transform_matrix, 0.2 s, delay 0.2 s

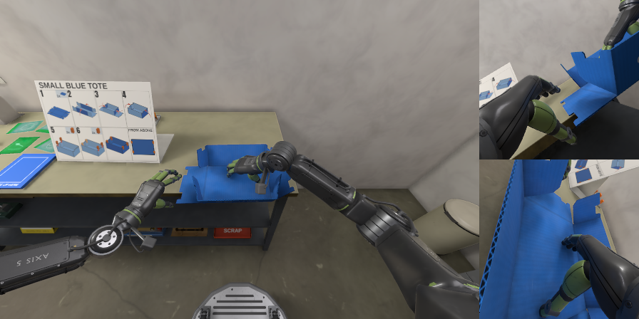R 483 -21 9, 15 -5 -99, 44 90 2, 96, tips 15 -23 117, 21 115 119, 4 116 120, -12 117 116, -28 114 96. L 429 226 30, 63 -31 -71, -69 20 -70, 92, tips 15 8 124, 20 -96 127, 4 -102 125, -13 -102 121, -27 -98 106. Base. Head 0 46. Camera 100 2 520, 70 0 -72, 0 -100 0
right matrix: -0.886 0.440 0.146 0.483 0.437 0.898 -0.048 -0.021 -0.152 0.021 -0.988 0.009; gripper: 0.096; thumb: 0.015 -0.023 0.117; index: 0.021 0.115 0.119; middle: 0.004 0.116 0.120; ring: -0.012 0.117 0.116; little: -0.028 0.114 0.096
left matrix: -0.355 -0.688 0.633 0.429 -0.931 0.199 -0.305 0.226 0.084 -0.698 -0.711 0.030; gripper: 0.092; thumb: 0.015 0.008 0.124; index: 0.020 -0.096 0.127; middle: 0.004 -0.102 0.125; ring: -0.013 -0.102 0.121; little: -0.027 -0.098 0.106
base: 0.000 0.000 0.000
head: -0.001 0.800

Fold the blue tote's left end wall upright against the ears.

right matrix: -0.888 0.439 0.137 0.482 0.437 0.898 -0.049 -0.022 -0.144 0.016 -0.989 -0.001; thumb: 0.017 -0.020 0.118; index: 0.021 0.116 0.118; middle: 0.004 0.117 0.120; ring: -0.012 0.116 0.116; little: -0.028 0.113 0.096
left matrix: -0.194 -0.667 0.720 0.445 -0.977 0.070 -0.199 0.199 0.082 -0.742 -0.665 0.008; index: 0.021 -0.101 0.126; little: -0.028 -0.102 0.104
